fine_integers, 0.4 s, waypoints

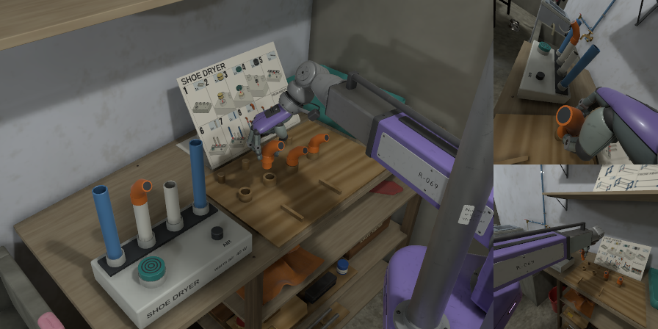R 426 528 198, 1 0 -100, -38 92 0, 28, tips 15 23 122, 24 66 123, 6 66 123, -8 28 65, -17 31 57. Base. Camera -578 339 918, 78 19 -60, 23 -97 0
42647,52762,19833,-6081,30743,-22,2813,1513,2288,12179,2360,6624,12297,596,6580,12256,-771,2835,6476,-1693,3095,5692,0,0,0

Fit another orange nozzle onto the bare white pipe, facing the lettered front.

29798,57496,26131,-6115,30800,5,1355,1723,4592,11463,2188,5363,11996,541,5433,11827,-785,2842,6337,-1650,3101,5757,0,0,1
